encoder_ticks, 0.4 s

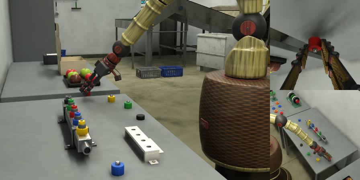R joints 37 4 85 51 -1 -2 2, 613 -436 870, 53 -40 -75, 61 79 1, 32. Torso joints 252. Camera 788 1126 1242, -25 -94 -23, -97 26 0
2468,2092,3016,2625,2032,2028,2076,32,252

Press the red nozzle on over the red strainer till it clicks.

2427,1958,3001,2716,2065,2087,2039,22,252
